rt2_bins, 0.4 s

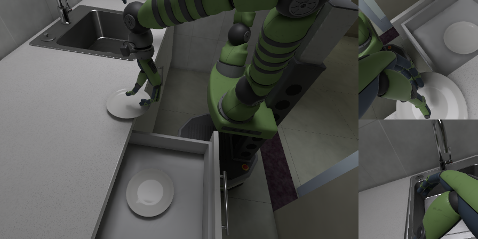R 570 -61 1114, 23 74 -63, 96 -29 1, 118, tips 15 -28 141, 23 110 144, 6 110 144. L 483 350 958, 46 7 -88, 88 -14 45, 40, tips 15 -13 146, 23 -69 143, 6 -68 143. Camera 326 818 1417, -1 -65 -76, -99 -11 10

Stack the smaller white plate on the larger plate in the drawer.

0 127 127 128 128 128 128 0 128 128 128 128 128 128 128 128 128 95 127 111 107 85 140 167 128 128 128 128 128 128 128 128 128
